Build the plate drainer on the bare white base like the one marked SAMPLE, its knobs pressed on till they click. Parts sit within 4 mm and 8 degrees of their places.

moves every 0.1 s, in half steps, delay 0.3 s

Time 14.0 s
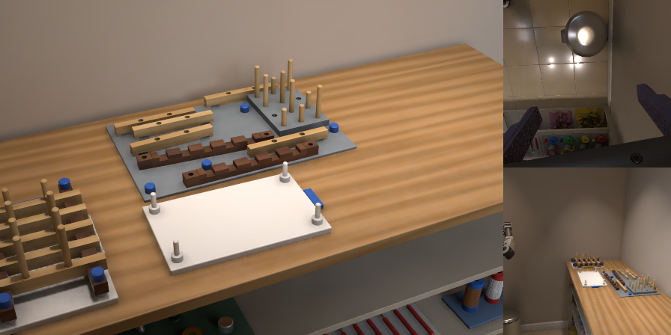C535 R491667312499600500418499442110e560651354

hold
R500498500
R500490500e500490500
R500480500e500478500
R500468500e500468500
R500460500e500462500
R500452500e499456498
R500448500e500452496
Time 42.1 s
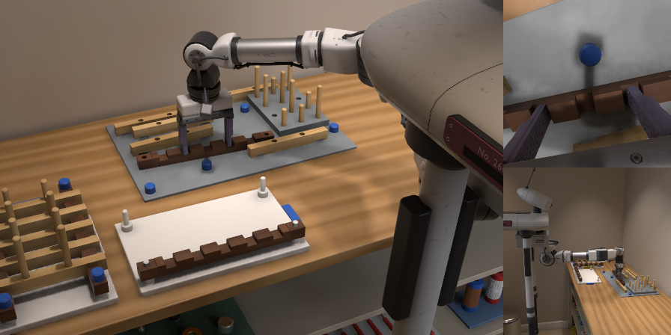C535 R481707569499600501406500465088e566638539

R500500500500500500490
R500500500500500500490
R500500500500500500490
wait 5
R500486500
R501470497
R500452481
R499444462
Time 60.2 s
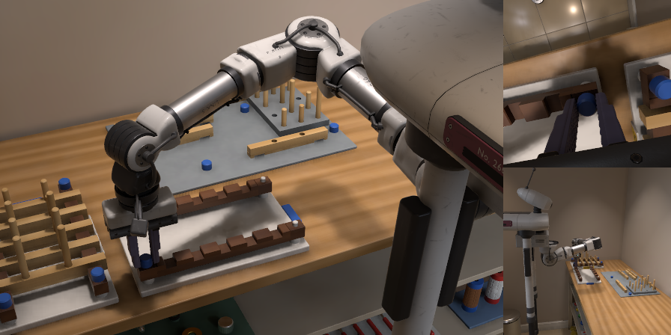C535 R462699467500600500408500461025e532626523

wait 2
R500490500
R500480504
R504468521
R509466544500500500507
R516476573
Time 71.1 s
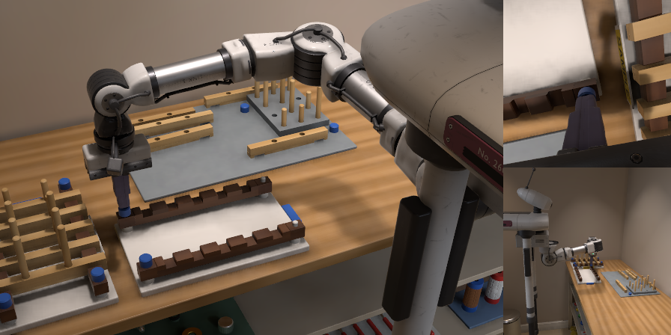C535 R447695502499600501408500461000e534630525

R500540500
R500540500
hold
hold
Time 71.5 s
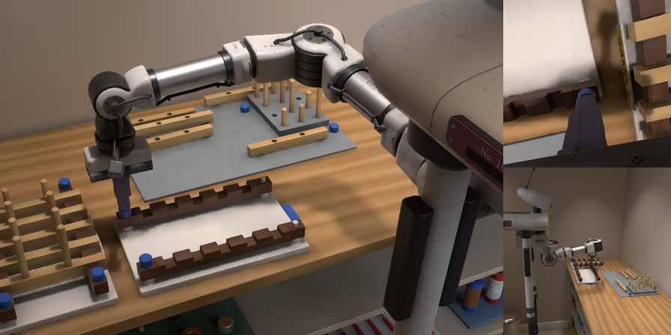C535 R447696502498600501408499461000e534631525

R500522500
R500506500
R500500500
R500498500500500500529
hold
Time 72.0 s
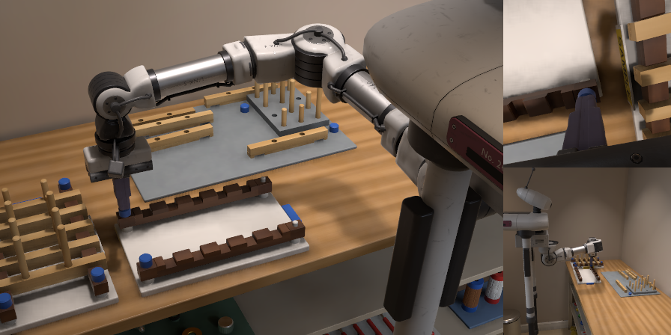C535 R447696502499600501408499461000e534631525

hold
R500498500
hold
hold
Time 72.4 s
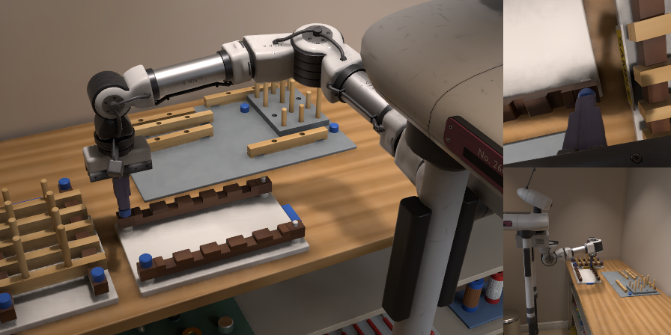C535 R447696502499600501408500461000e534630525

hold
hold
R500502500
R500512500
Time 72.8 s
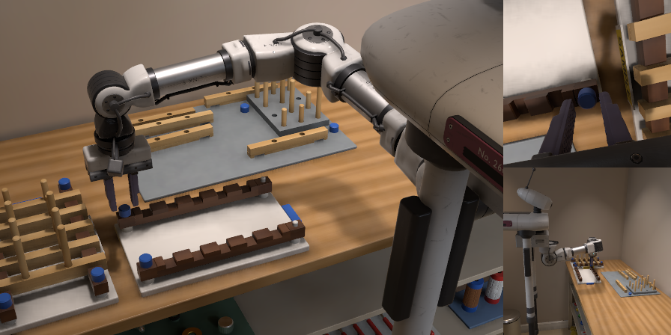C535 R447695502499600501408500461029e534630525

R500524500
R500522500
R498512501
R499504498
hold
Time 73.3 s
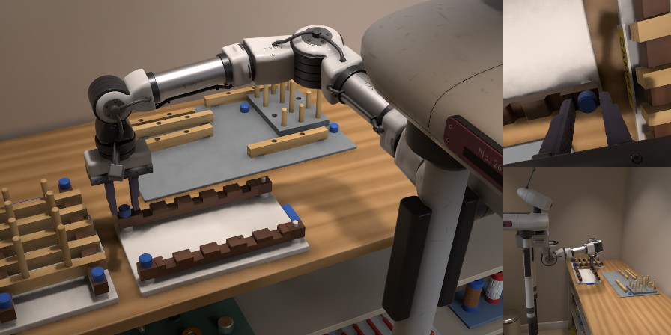C535 R447698502499600501408500461029e534631525

R500502500500500500497
R501502502500500500496
hold
R500500500
R499500498500500500497
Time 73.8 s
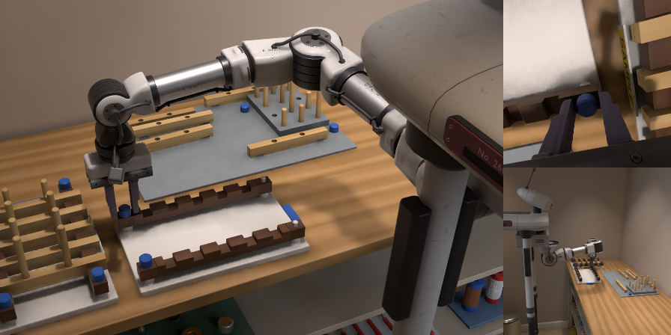C535 R447699502499600501408500461029e534632525

hold
R500500500500500500497
hold
hold
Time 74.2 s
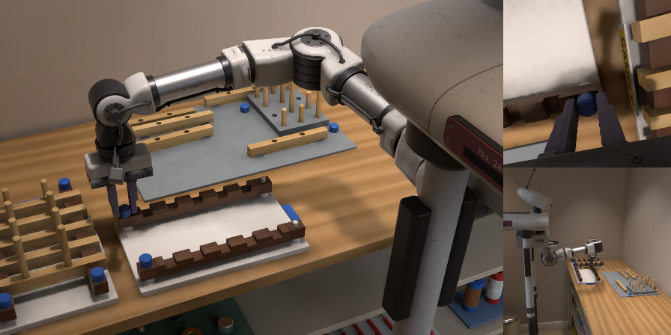C535 R447699502499600501408500461022e534632525

R500494500500500500496
R500490500500500500509
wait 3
R500496500500500500509
hold
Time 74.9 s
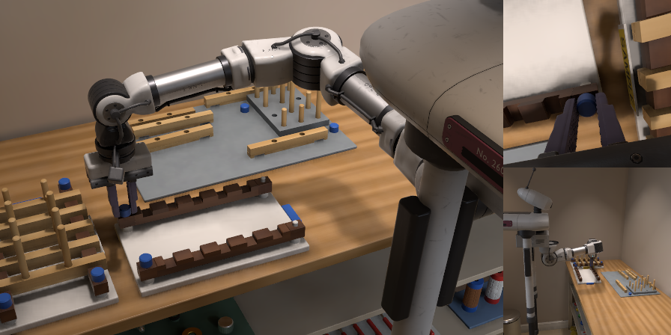C535 R447699502499600501408500461022e534632525

hold
R500498500500500500511
hold
hold
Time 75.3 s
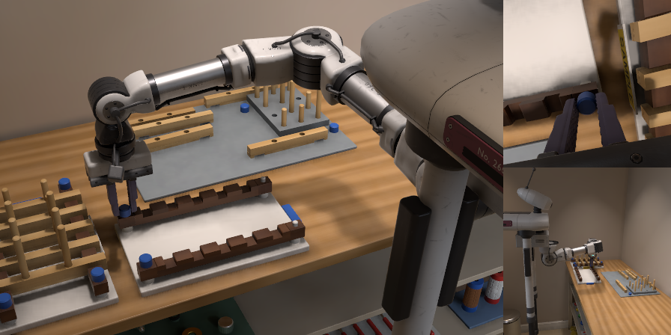C535 R447698502499600501408500461022e534632525

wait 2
R500490500
R504478502
R518464517500508500500
R538456533500518500500
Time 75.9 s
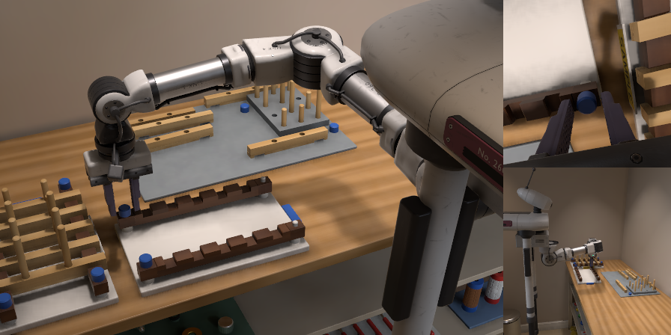C535 R447698502499600501408500461033e534632525

R556464550500530500500
R566480558500536500500e572472530
R568490561500540500500
R567494559499540498500
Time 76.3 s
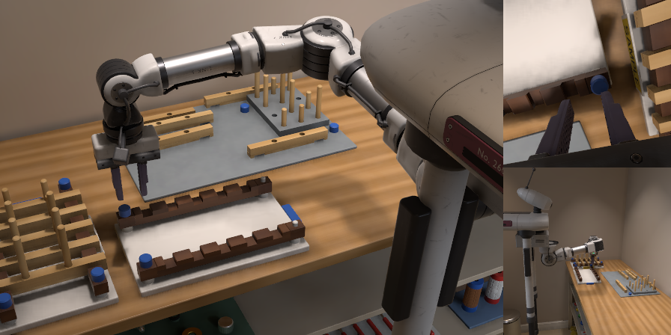C535 R452691506499600501405499469033e538628527

R566496558499540498500
R562496555500540500500
R561494554500540500500
R560494552500538500500
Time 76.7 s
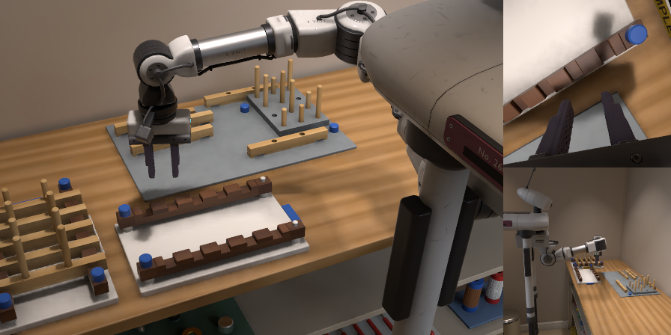C535 R466689519500600501400500497033e553623533

R557494551500538500500
R557496551500540500500
R557496551500540500500
R558496549499540498500
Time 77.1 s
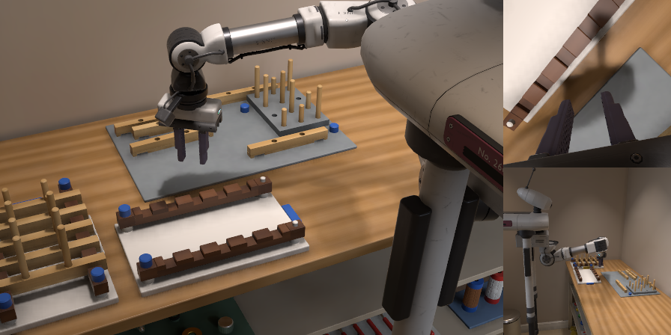C535 R479688529499600501403499525033e567621536

R555494548499540498500
R555494548500540500500
R556496550500538500500
R556496550500538500500
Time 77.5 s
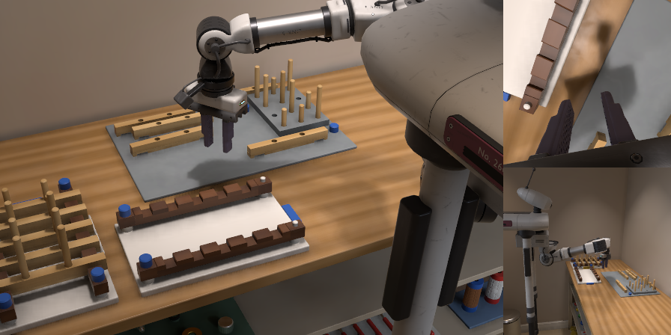C535 R491687540500600501414500551033e579619537

R554496551500540500500
R553496549500540500500
R555496548500540500500
R556494550500540500500
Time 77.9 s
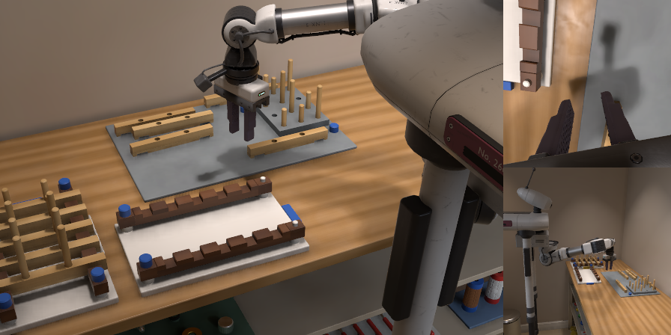C535 R502686550500600501432499573033e590617536

R556494550502538499500e542510495
R556496550502538499500e541520497
R556498550500540500500
R560494552500540500500
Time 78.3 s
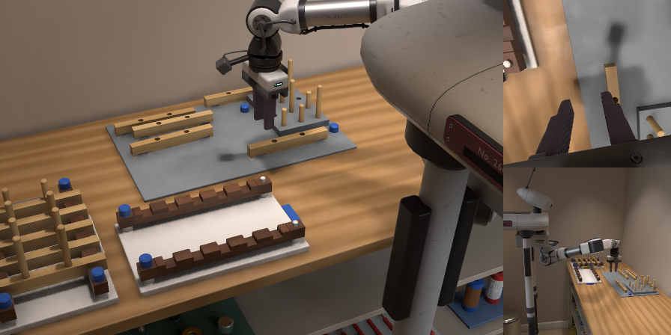C535 R515684561500600501459499591033e601616534

R560494552500540500500
R561496554500538500500
R562500555500538500500
R565502556500540500500
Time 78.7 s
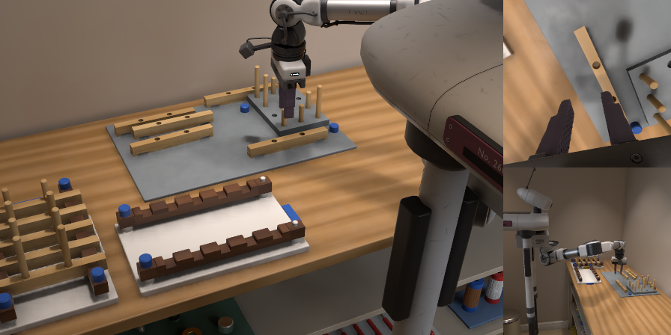C535 R526683570500600501482499598033e607618533

R566510558500540500500
R567520559500540500500
R565540560500536500500
R562560555502532499500
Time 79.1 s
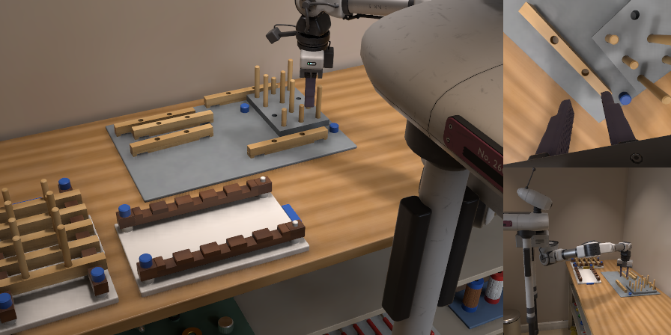C535 R539683582500600501511499599033e613618531

R543574537502520499500
R521576518500510500500
R505558504
R499536503
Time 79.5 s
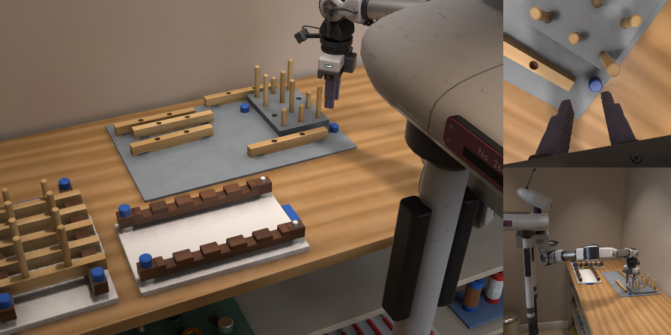C535 R552693593500600501535499594033e616623531

R500516500
R500506500
hold
hold
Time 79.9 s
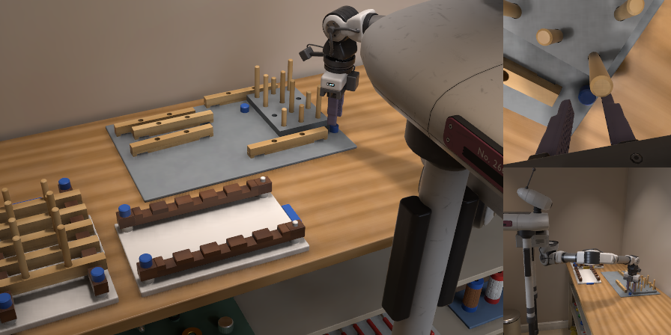C535 R553704595500600500537500593033e617629532

R500514500
R498530501
R498532501
R500522500
R502510499
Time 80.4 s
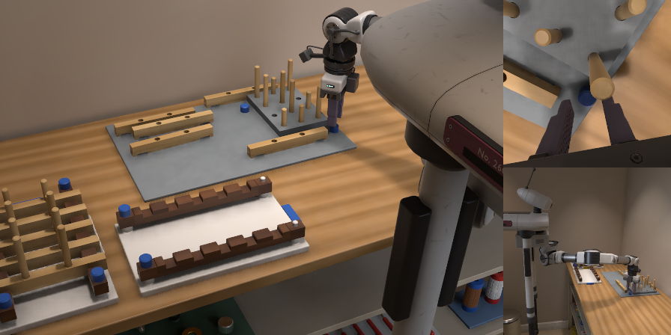C535 R553705595500600501537499593033e617630532

hold
hold
R500500500500500500467
hold
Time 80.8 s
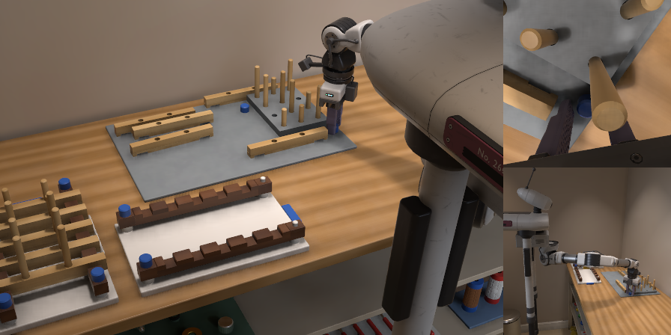C535 R553710595500600500537500593033e617632533

hold
hold
hold
hold
hold
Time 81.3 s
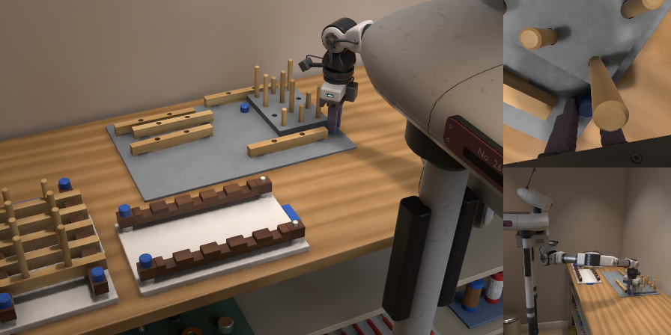C535 R553710595500600500537500593021e617632533

hold
R500486500
R499468498
R495450482
R491442460
R483450433
R476466411
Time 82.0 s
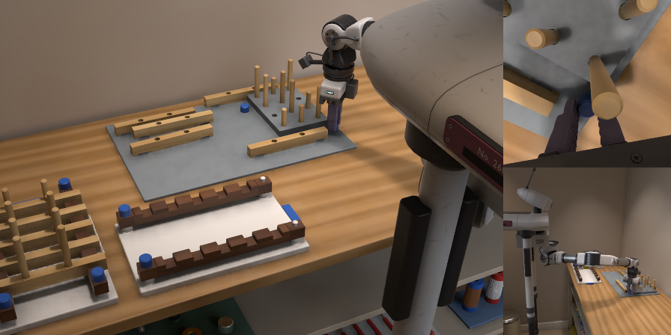C535 R553707595500600501537499593021e617631533

R472482397
R472490394
R472494394
R472496394
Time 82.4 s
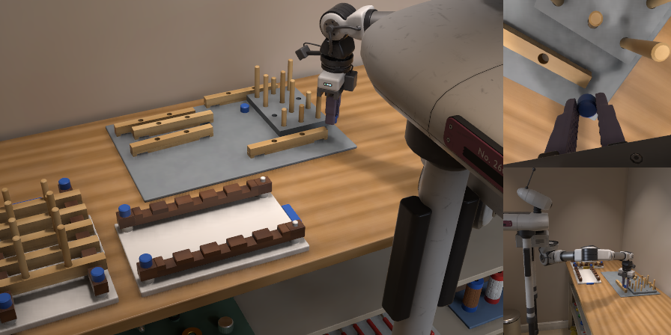C535 R550697582500600501537499593021e621623529

R472496394e511504495
R472496394e509512499
R472496394e498502501
R472496394
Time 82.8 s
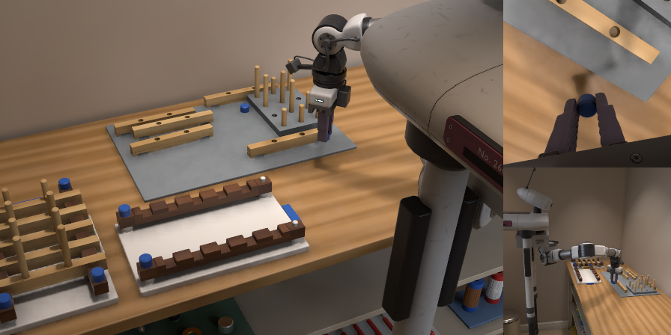C535 R544696560500600501537499593021e625617525

R469494394e487502509
R472496394e481518515
R472496394e473514517
R472494394e463496517
